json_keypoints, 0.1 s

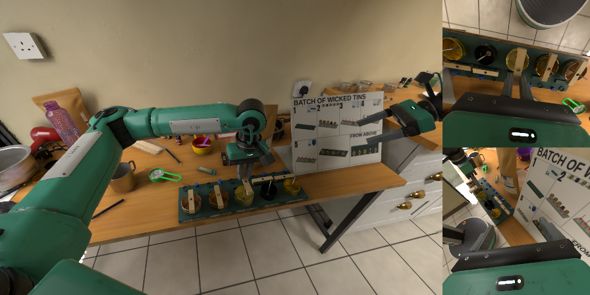R 697 -265 233, 3 77 -64, 100 -4 0, 100. L 514 71 111, 0 0 -100, -49 87 0, 15. Base. Head 18 38. Camera 138 25 517, 75 24 -62, 31 -95 0
{"right": {"points": [693.6, -357.2, 309.2, 637.3, -262.4, 232.8, 757.2, -267.5, 232.3]}, "left": {"points": [513.9, 71.0, 231.5, 505.0, 86.4, 111.5, 522.2, 56.2, 111.4]}, "base": [0.0, 0.0, 0.000], "head": [0.313, 0.662]}

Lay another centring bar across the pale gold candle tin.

{"right": {"points": [693.3, -356.8, 309.6, 636.9, -262.0, 233.2, 756.8, -267.1, 232.7]}, "left": {"points": [512.8, 71.5, 210.8, 507.5, 80.3, 90.8, 517.4, 62.9, 90.8]}, "head": [0.311, 0.663]}
